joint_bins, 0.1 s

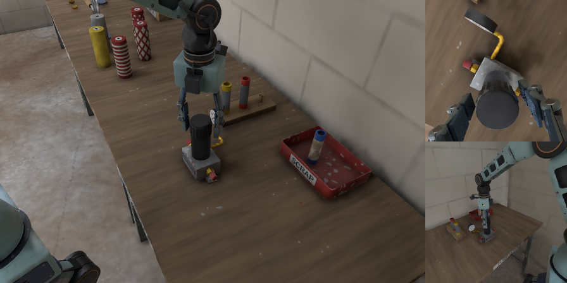R joints -10 23 -23 100 10 58 137, 510 -70 140, 1 -1 -100, 45 -89 1, 69. Torso joints 299. Base. Camera 85 -510 662, 53 50 -68, 70 -72 2

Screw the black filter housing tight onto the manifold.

127 125 127 125 126 134 129 144 128 128 128 128
